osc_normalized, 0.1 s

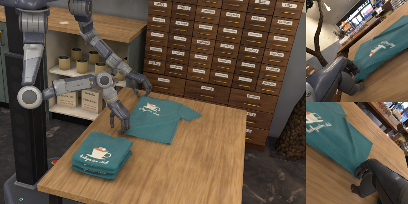R 442 -155 821, -20 -1 -98, 98 1 -20, 30, tips 15 25 124, 21 70 125, 5 70 125, -12 70 122, -28 72 110. L 444 220 824, 34 0 -94, -94 -2 -34, 30, tips 15 -23 125, 21 -69 125, 4 -69 125, -12 -69 122, -27 -71 109. Base. Camera 897 -1461 1642, -20 87 -44, 96 27 9

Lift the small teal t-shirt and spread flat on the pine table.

[0.000, -0.001, 0.027, 0.002, -0.015, 0.000, 0.36, 0.000, 0.000, 0.000, -0.004, 0.008, -0.005, -0.007, -0.001, 0.002, 0.000, 0.006, 0.000, 0.000, 0.007, 0.000, -0.030, 0.000, 0.015, 0.000, 0.000, 0.000, 0.35, 0.000, 0.000, 0.000, 0.000, 0.000, 0.000, 0.000, -0.006, 0.003, 0.000, -0.006, 0.000, 0.000, -0.008, 0.000, 0.000, 0.000, 0.000]
